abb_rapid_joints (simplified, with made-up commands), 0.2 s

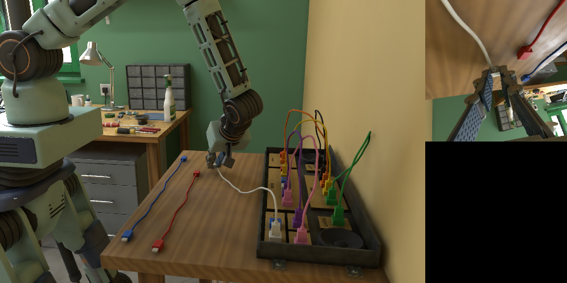R joints -2 52 3 105 49 56 29, 407 218 38, -34 63 -70, -89 -45 2, 15. Torso joints 422. Base. Camera 567 -712 384, -17 94 -29, 98 17 -1
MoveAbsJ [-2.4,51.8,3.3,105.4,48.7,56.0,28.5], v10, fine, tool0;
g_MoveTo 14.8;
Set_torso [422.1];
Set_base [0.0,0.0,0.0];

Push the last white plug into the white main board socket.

MoveAbsJ [-12.3,43.1,-2.8,107.1,42.3,53.8,44.2], v200, fine, tool0;
g_MoveTo 0.0;
Set_base [-0.1,0.1,0.0];
